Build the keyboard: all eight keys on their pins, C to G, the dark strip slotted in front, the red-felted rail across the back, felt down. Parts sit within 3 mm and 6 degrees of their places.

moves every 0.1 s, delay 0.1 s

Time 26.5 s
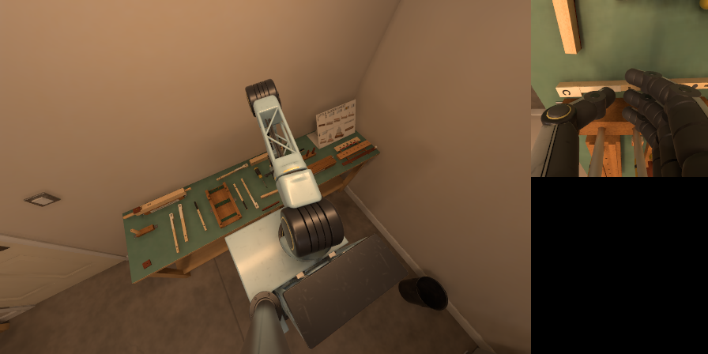C559 R530791422517598507460500592010t500482676i530516678m500516678r470516678e500609405

hold
hold
R499494500500502501500t500499500i500501499m500501499r500501499
R499490500500504501500t500496501i500504500m500504500r500504500
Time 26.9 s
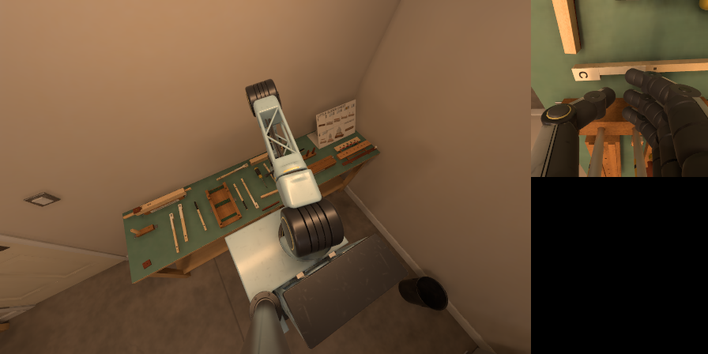C559 R530790422516598507460500592010t500482676i530516678m500516678r470516678e500608405

R499492500501510501500t500493500i500507500m500507500r500507500
R498497499502515502500
R496499500502518503500t500495500
R497500500502518503500
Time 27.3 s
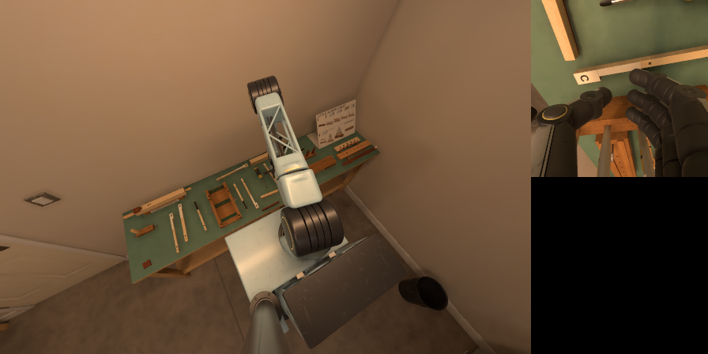C559 R529788422515599507480497598023t500476676i530522678m500522678r470522678e503605405

R497501500502518503500
R497501500502518503500
R497501500502518503500
R498501500502518503500
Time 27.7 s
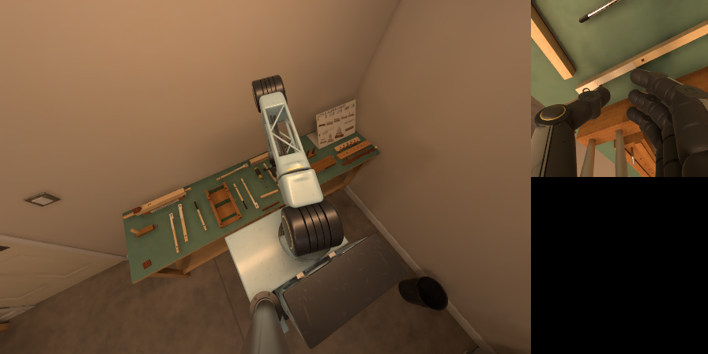C559 R527788422512599506507493600024t500475676i530523678m500523678r470523678e507605406

R497501500501519503500
R497502500501519503500
R497502500501518502500
R498502500501518502500
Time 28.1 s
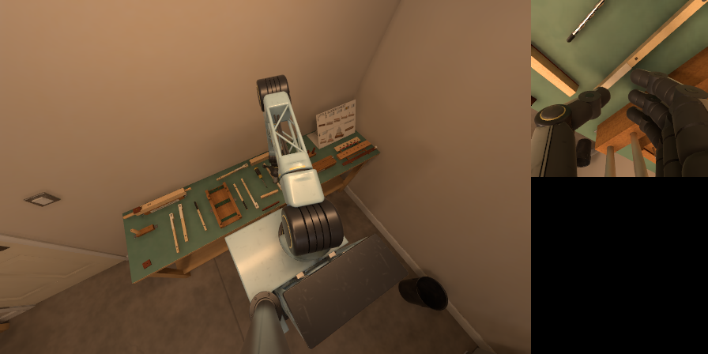C559 R526789422510599505535492593024t500475676i530523678m500523678r470523678e510605406

R498502501501518503500
R498503500501518503500
R499503500501518502500
R498503500501518502500
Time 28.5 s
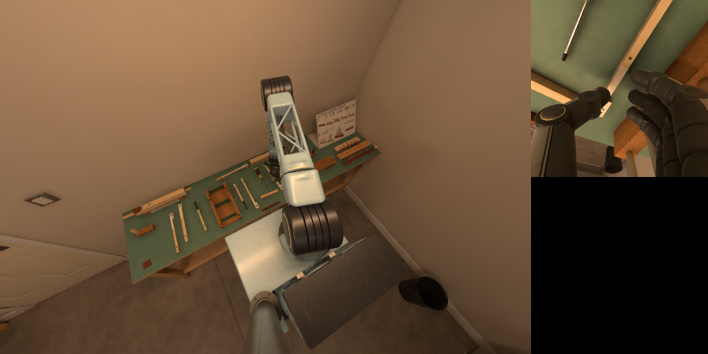C559 R525790422508600504559492580024t500475676i530523678m500523678r470523678e513606407

R498502500501518502500
R499502500501518503500
R499503500501518503500
R499504500500517502500
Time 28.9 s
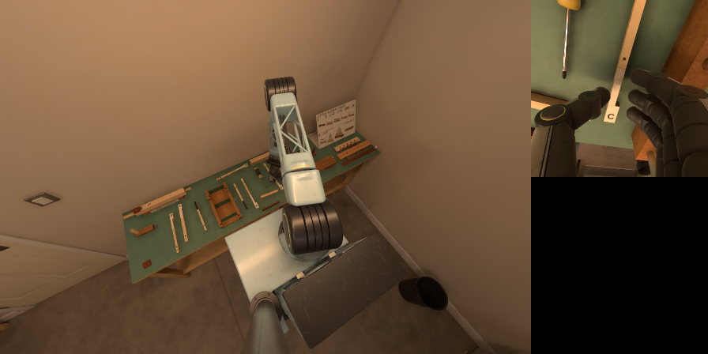C559 R524791422505600503579494561024t500475676i530523678m500523678r470523678e518607408

R499508500500512501500
R500511500500506501500
R501508500
hold
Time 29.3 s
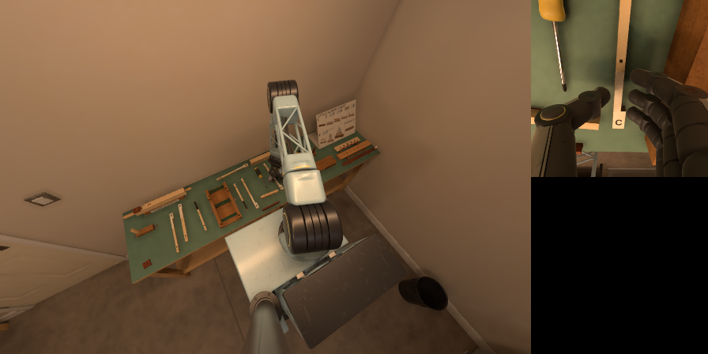C559 R524795422504600502586495551024t500475676i530523678m500523678r470523678e519611409

hold
hold
R500506501500501500500
R501512501500502500500t500502500i500498500m500498500r500498500
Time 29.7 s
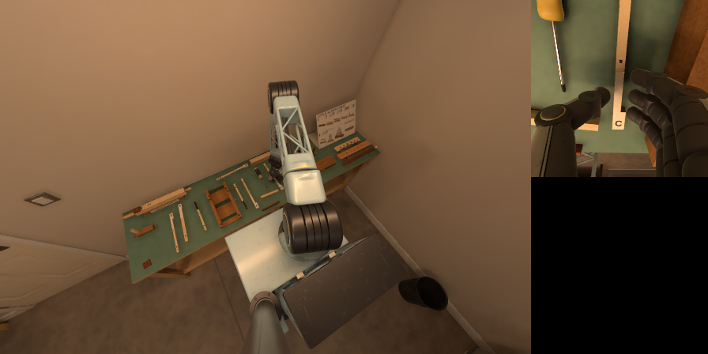C559 R524796422504600503586495551024t500475676i530523678m500523678r470523678e519612409

R500513500500502499500t500505500i500494500m500494500r500494500
R500510500
Rt500505500i500494500m500494500r500494500
Rt500505500i500494500m500494500r500494500
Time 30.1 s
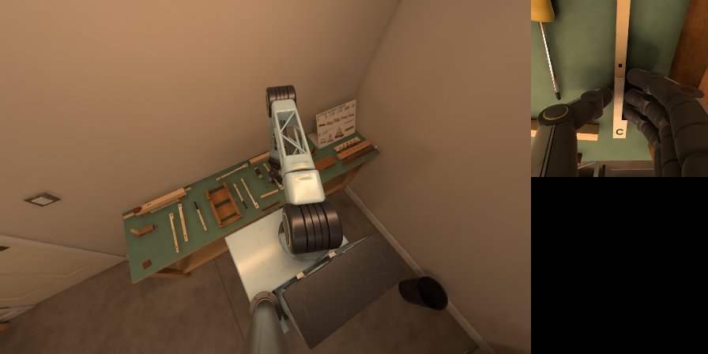C559 R525800422505600502587495549014t500479676i530517678m500517678r470517678e518616409

Rt500505500i500494500m500494500r500494500
R500500500t500502500i500494500m500494500r500494500
Rt500504499i500498499m500498499r500497499
Rt500512495i500495497m500495497r500495497
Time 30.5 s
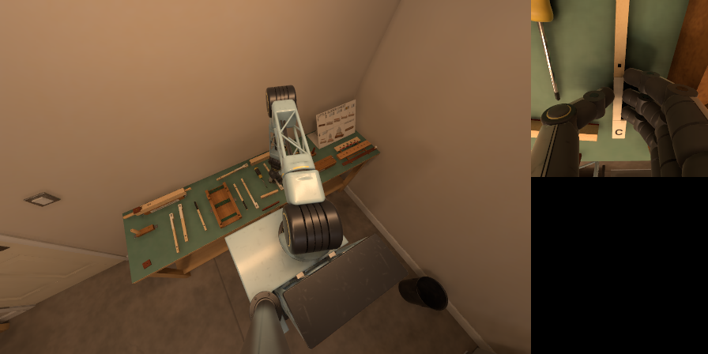C559 R524800422505600503587494549010t500480677i530513679m500513679r470513679e518616409

Rt500519492i500492496m500492496r500492496
Rt500521491i500490496m500491496r500491496
Rt500520491m500490496r500490496
hold
R500499500
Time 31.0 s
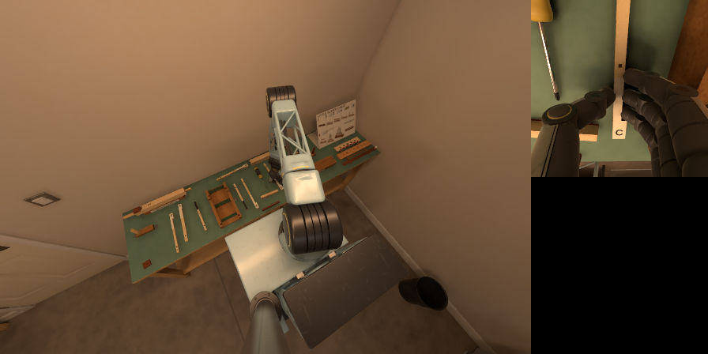C559 R524800422505600503587494549007t500483676i530513678m500513678r470513678e518616409

R498491499i500489496
R494482496
R483473489
R471468481
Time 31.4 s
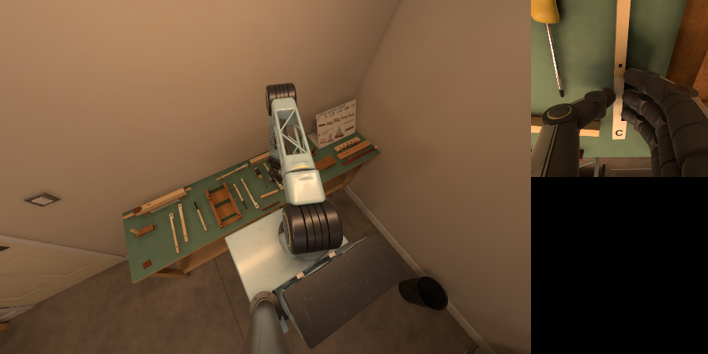C559 R523795421505600503587494549007t500483676i530513678m500513678r470513678e516609408

R463467478
R461470476
R460475475
R459478474
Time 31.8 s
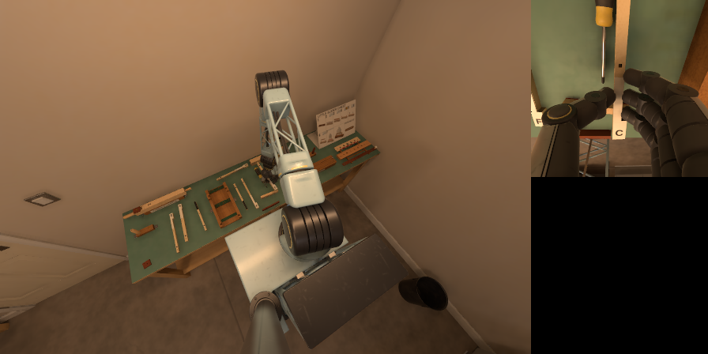C559 R507781411505600503587494549007t500483676i530513678m500513678r470513678e503595403

R457481473500500499500
R456483473
R455486472
R456489472
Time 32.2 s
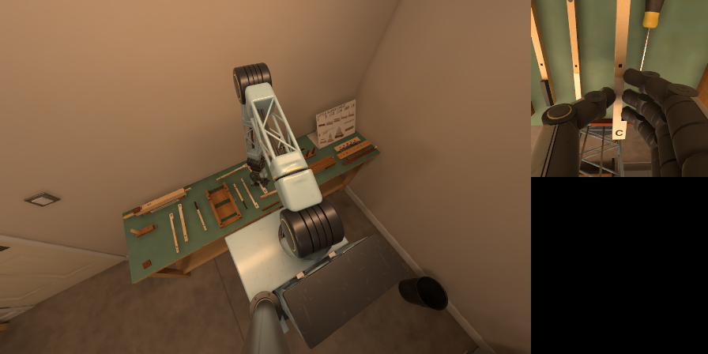C559 R488773400506600503587493549007t500483676i530513678m500513678r470513678e485588395

R456492472
R455493473
R454496472500499499500
R455498471
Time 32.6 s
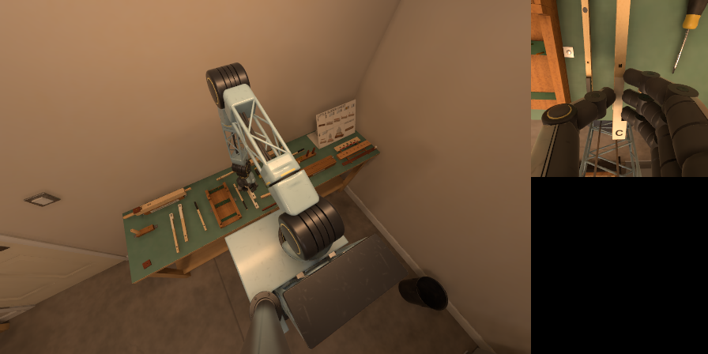C559 R469770388506600503587493549007t500483676i530513678m500513678r470513678e464585382

R454501471
R455503472
R459505474
R462506476501500500500
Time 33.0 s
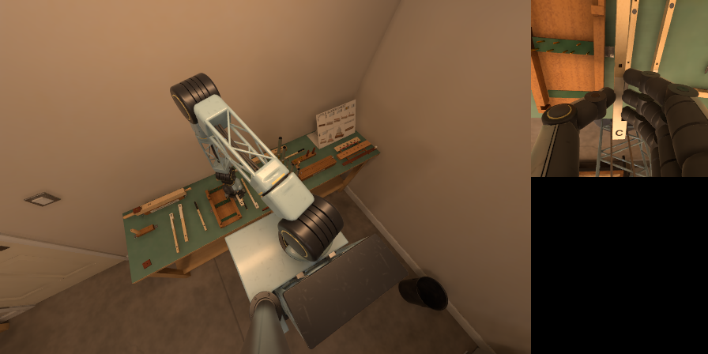C559 R449771376507600503587493550007t500483676i530513678m500513678r470513678e443587364

R464508478
R463509477
R461512476e462516446
R460516474e464521444
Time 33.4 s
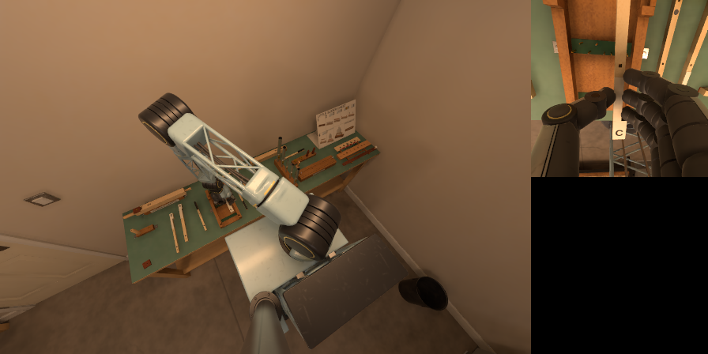C559 R433775366507600504587492550007t500483676i530513678m500513678r470513678e426592343

R463518477501500499500e471524451
R477518486e483520471
R491515495e493517491
R498508499e500508504
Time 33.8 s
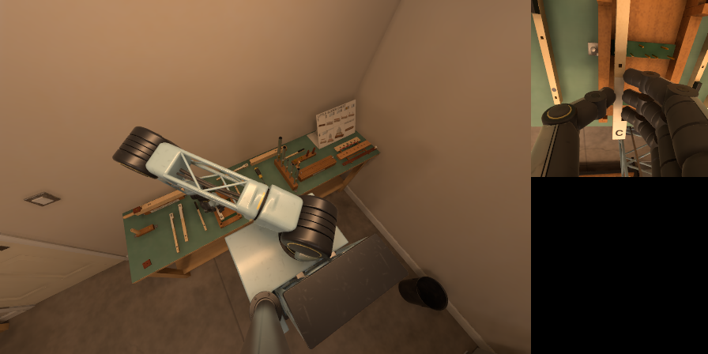C559 R420782358508600505586491550007t500483676i530513678m500513678r470513678e418601328

Re502501506
R500499500500500501500
hold
hold
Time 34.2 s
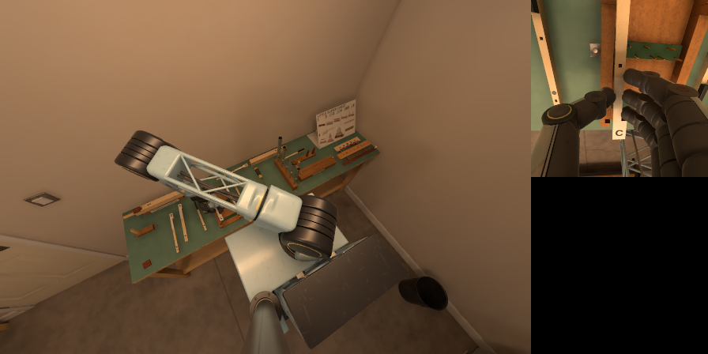C559 R420783358507600504586491550007t500483676i530513678m500513678r470513678e418601330

hold
hold
R500502500
R500504502500501500500
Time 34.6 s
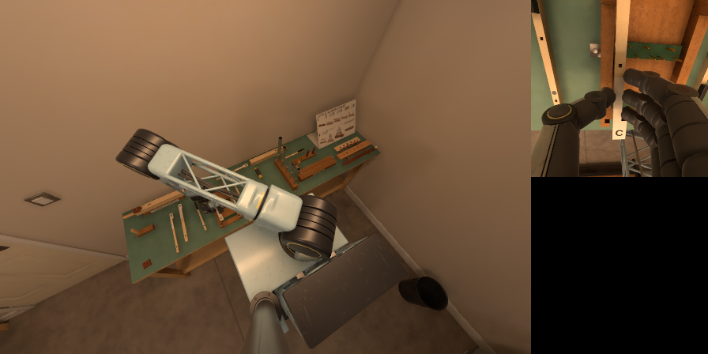C559 R420783358507600504586492550007t500483676i530513678m500513678r470513678e418602330

R500505502501502500500
R499505502
R499505501501501500500
R500504501
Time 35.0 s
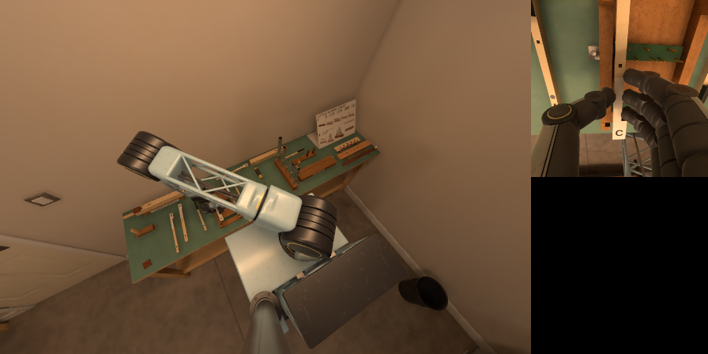C559 R419786359507600505587491548007t500483676i530513678m500513678r470513678e418604329

R501504500
R501505500
R501505500
R500504500
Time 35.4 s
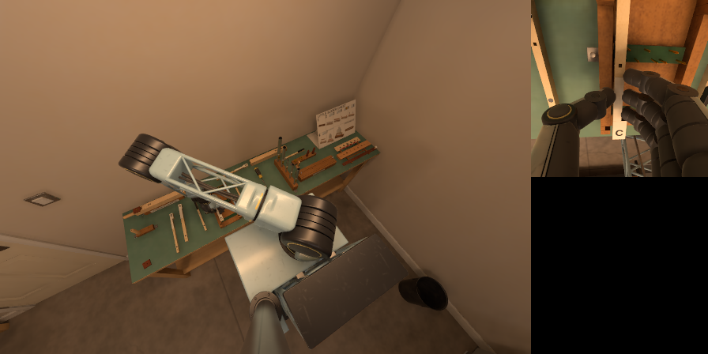C559 R419788359508600505588491547007t500483676i530513678m500513678r470513678e417606330

R499504501
R500504500
R500504500
R500505500
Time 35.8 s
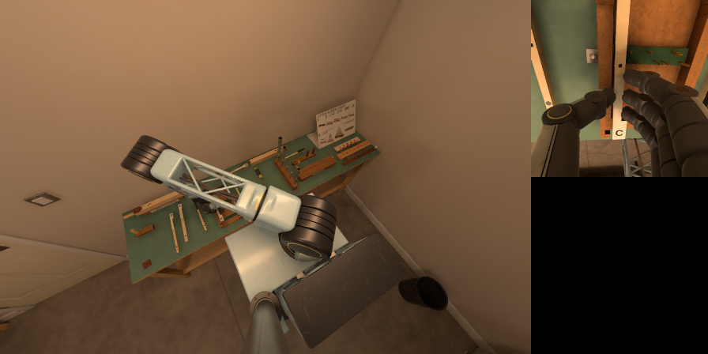C559 R419790359508600505588491547007t500483676i530513678m500513678r470513678e417608330

hold
hold
R501500500
hold
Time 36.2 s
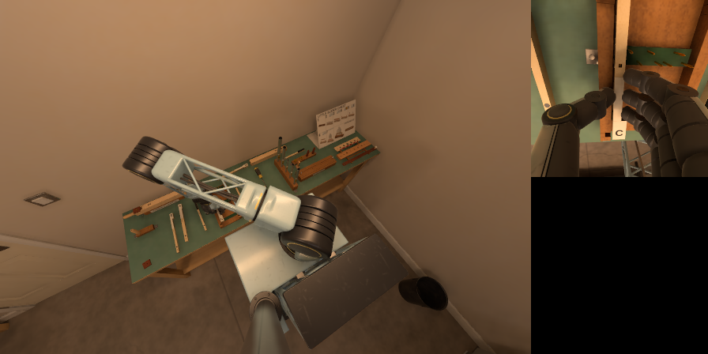C559 R419791359508600505588491547007t500483676i530513678m500513678r470513678e417609331

Rt500518492i500489495
Rt500509497i500495498m500495499r500495499
R500499500t500499500i500500501m500500501r500500501
Ri500501500m500501500r500501500
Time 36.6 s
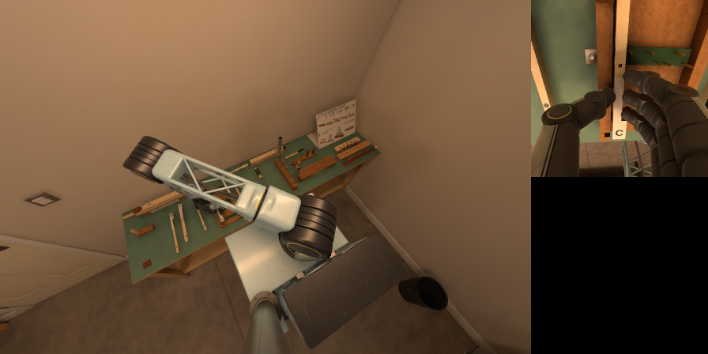C559 R419791359508600505588491547008t500482676i530514678m500514679r470514679e418609331

R500499500
Rt500500499i500501499m500501499r500501499
Rt500499499i500502499m500502499r500502499
Rt500496500i500505500m500506500r500506500
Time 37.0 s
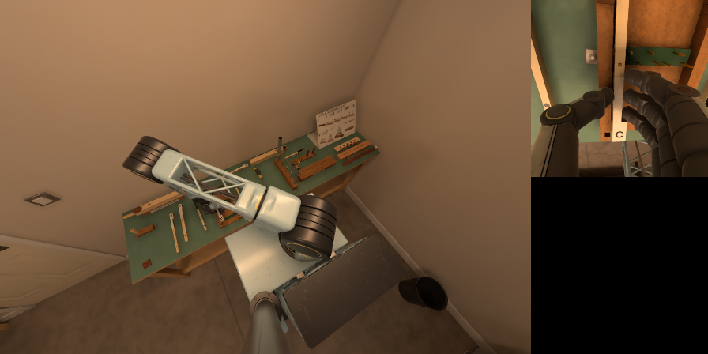C559 R419791359507600505588491547011t500480676i530515678m500515678r470515678e417609331

Rt500495500i500505500m500505500r500505500
Rt500497500
Rt500499500
R499495500i500502500m500502500r500502500
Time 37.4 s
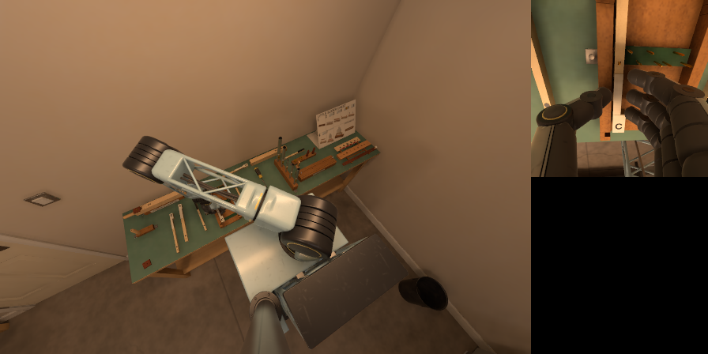C559 R419791359507600506588491547020t500477676i530520678m500520678r470520678e417609331

R496487501m500501500
R486481504499500501500e494489479
R470479509e490492467
R457482512e488501462
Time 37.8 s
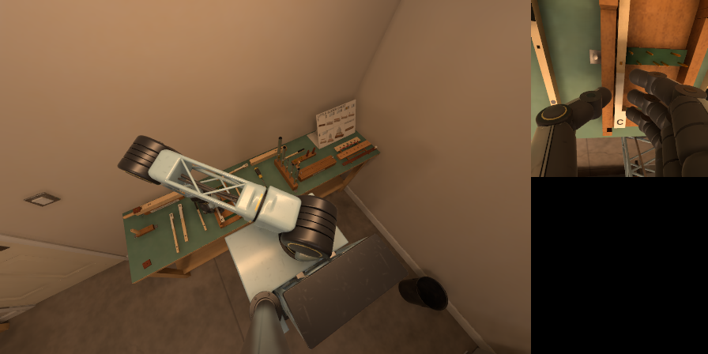C559 R415785360506600505588492547021t500477676i530521678m500521678r470522678e415605323

R453489514499501500500e488512463
R453497514499501501500
R452504514
R454513514500500501500
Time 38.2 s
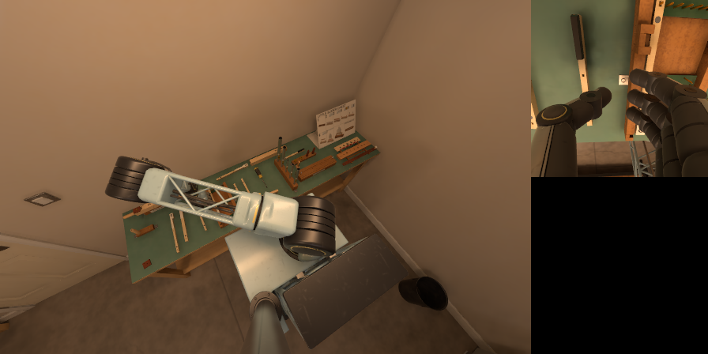C559 R395781366506600503588493547021t500477676i530521678m500521678r470522678e411613311

R457522513
R468524510500500502500
R483522506
R494515503
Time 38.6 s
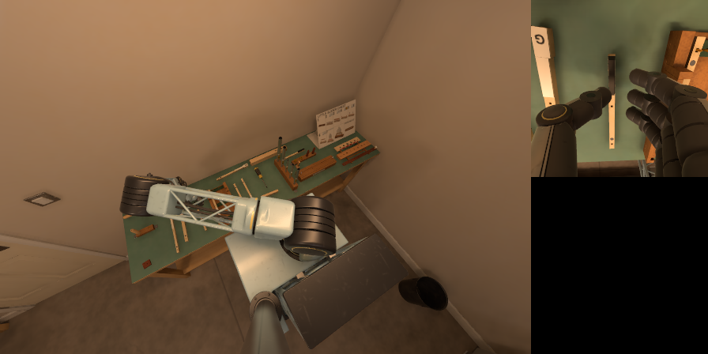C559 R379790370506600503588494547021t500477676i530521678m500521678r470522678e411628310

hold
hold
hold
R501500500
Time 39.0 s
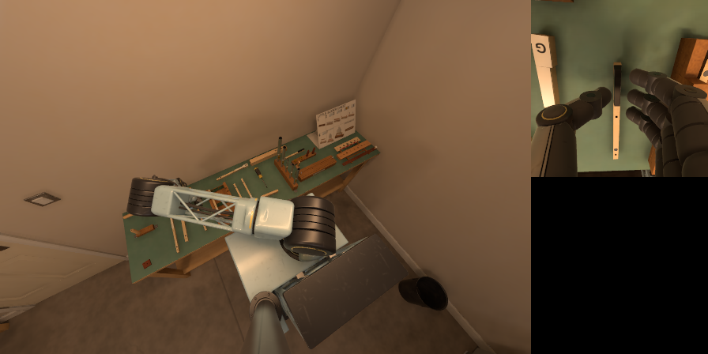C559 R378793371505600503588495547021t500477676i530521678m500521678r470522678e411630311

hold
hold
R499501501499499500500
R498504502499498500500
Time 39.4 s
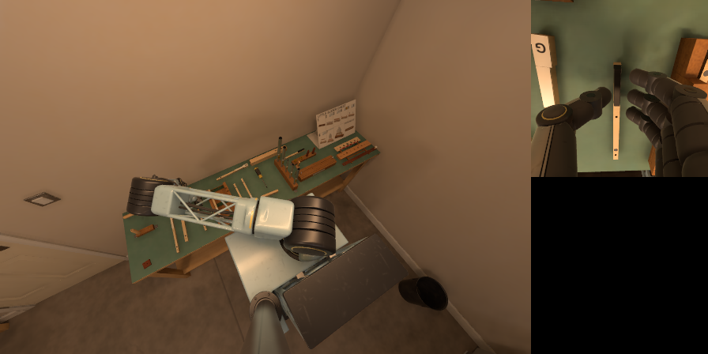C559 R378793371504600502588495547021t500477676i530521678m500521678r470522678e411630312

R499508502500498500500
R500511501t500502500i500497500m500497500r500497500
R501511500t500505500i500494500m500494500r500494500
R500509500
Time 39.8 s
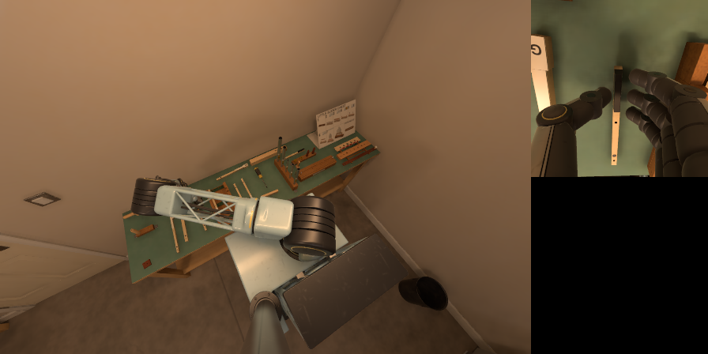C559 R377797372505600502587495549018t500478676i530519678m500519678r470520678e412634313

R500505500t500505500i500494500m500494500r500494500
Rt500505500i500494500m500494500r500494500
Rt500505500i500494500m500494500r500494500
Rt500499500i500494500m500499500r500494500
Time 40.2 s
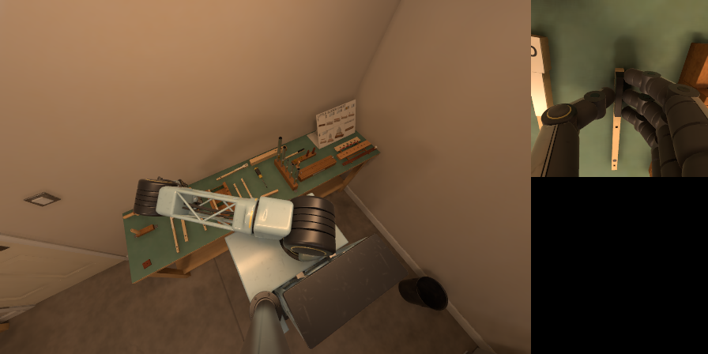C559 R377798371504600503587495549008t500482676i530513679m500513679r470513679e412635313

Rt500504498i500497498m500497498r500497498
Rt500512495i500495497m500494497r500495497
Rt500520491i500492496m500491496r500492496
Rt500521491i500491496m500491496r500491496
